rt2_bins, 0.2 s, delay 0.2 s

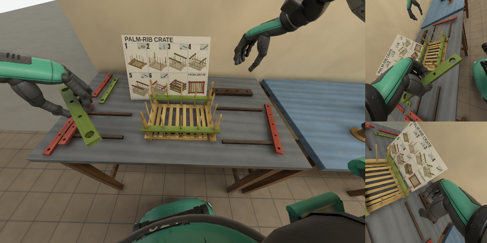R 491 -333 266, 0 0 -100, 94 34 0, 40, tips 14 19 124, 21 74 125, 4 74 125, -12 75 122, -28 77 109. L 386 172 252, 2 -3 -100, -40 91 -4, 20, tips 15 -30 124, 22 -66 125, 4 -65 125, -13 -63 121, -27 -62 109. Base. Head -14 44. Camera 134 -20 465, 60 -17 -78, -23 -97 3

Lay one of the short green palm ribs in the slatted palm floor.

0 128 128 128 128 128 128 148 128 128 128 128 128 128 128 128 128 128 128 128 128 128 128 128 128 128 128 128 128 241 128 128 128 128 128 128 128 128 128 128 128 128 128 128 128 132 142 115 128 128
